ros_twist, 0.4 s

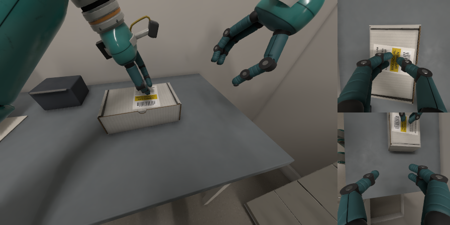R 411 -219 927, 22 42 -88, 97 2 25, 65, tips 0 -42 145, 12 41 147, -12 41 147. L 481 -25 867, 15 -31 -94, -99 -1 -16, 12, tips 0 15 147, 12 -11 146, -12 -18 149. Base. Head -14 42. Camera 188 -20 1023, 72 -18 -67, -24 -97 0

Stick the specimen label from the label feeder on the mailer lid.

right_twist: {linear: {x: 0.000, y: 0.000, z: 0.000}, angular: {x: 0.00, y: 0.00, z: 0.00}}
right_gripper: {position: 0.066}
right_thumb: {thumb_x: 0.000, thumb_y: 0.000, thumb_z: 0.000}
right_index: {index_x: 0.000, index_y: 0.000, index_z: 0.000}
right_middle: {middle_x: 0.000, middle_y: 0.000, middle_z: 0.000}
left_twist: {linear: {x: -0.017, y: -0.001, z: -0.056}, angular: {x: 0.00, y: 0.00, z: 0.00}}
left_gripper: {position: 0.007}
left_thumb: {thumb_x: 0.000, thumb_y: 0.000, thumb_z: 0.000}
left_index: {index_x: 0.000, index_y: 0.000, index_z: 0.000}
left_middle: {middle_x: 0.000, middle_y: 0.000, middle_z: 0.000}
cmd_vel: {linear: {x: 0.000, y: 0.000}, angular: {z: 0.000}}
head: {pan: 0.00, tilt: 0.00}
